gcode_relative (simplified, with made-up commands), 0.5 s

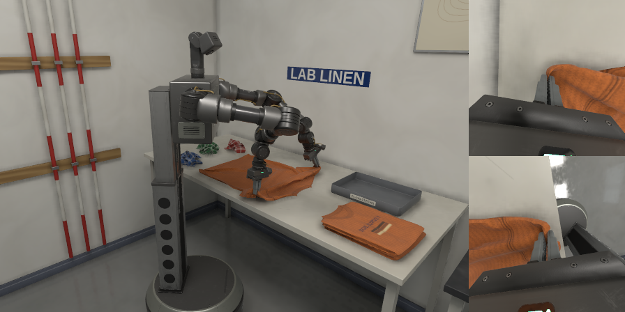R 336 -78 61, -6 -6 -100, -70 -71 9, 5. L 713 356 52, 42 22 -88, -63 -63 -46, 3. Base. Camera 295 -1522 736, -4 95 -32, 100 5 1

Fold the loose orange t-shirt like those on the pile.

T1 G91 G1 X10.8 Y-15.9 Z-14.0 A0.0 B0.0 C0.0 S6.7
T2 G91 G1 X13.4 Y-17.0 Z-12.3 A-0.3 B0.7 C0.0 S0.0
